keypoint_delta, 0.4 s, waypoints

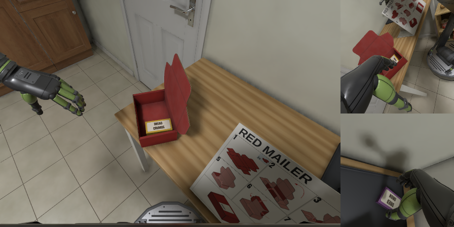R 780 537 93, 1 99 -16, 97 2 24, 75, tips 15 2 124, 21 92 126, 4 92 125, -12 93 121, -28 94 107. L -322 384 286, 1 100 -1, -100 1 1, 96, tips 16 13 123, 21 -106 124, 4 -106 126, -13 -107 122, -27 -101 104. Base. Head 0 54. Camera 1419, 0 81 59, 100 0 0

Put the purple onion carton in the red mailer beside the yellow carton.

R502507494502500496511496496t500500500i500500500m500500500r500499500l500500500 L500500501500500499500500499t499499501i500501500m500500500r500500500l499497498 B500500500
